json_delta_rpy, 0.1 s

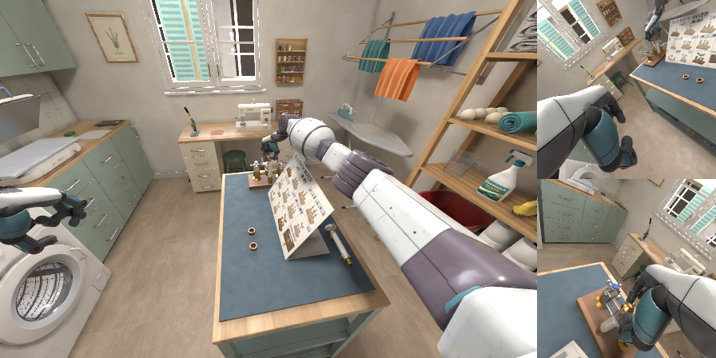R 991 -185 207, -1 -1 -100, 87 49 -1, 9, tips 24 37 133, 27 77 135, 9 55 79. L 483 422 343, -1 0 -100, -95 30 1, 17, tips 24 -32 133, 25 -85 135, 8 -54 93. Base. Camera 124 -15 707, 79 -15 -59, -18 -98 0

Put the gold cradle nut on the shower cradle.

{"right": {"position": {"x": -1.1, "y": -0.2, "z": -0.5}, "grip": 0.00}, "left": {"grip": 0.15}}
